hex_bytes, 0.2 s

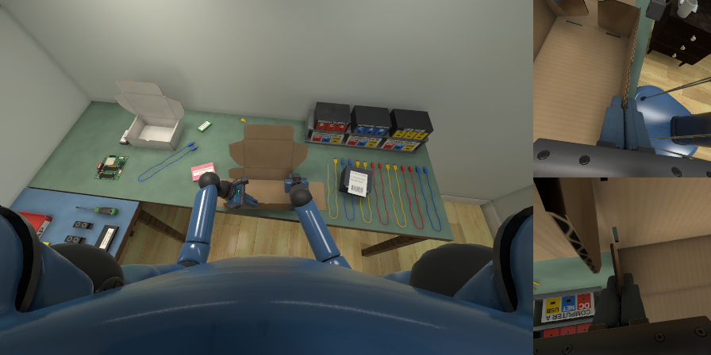R 119 817 438, -2 67 74, -100 0 -2, 7. L -54 811 310, 67 73 -8, 0 -10 -99, 6. Base. Head 0 62. Camera 881, 0 88 47, 100 0 0

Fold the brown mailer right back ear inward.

800800800800800800EC7800800800800800800FEF800800800800800
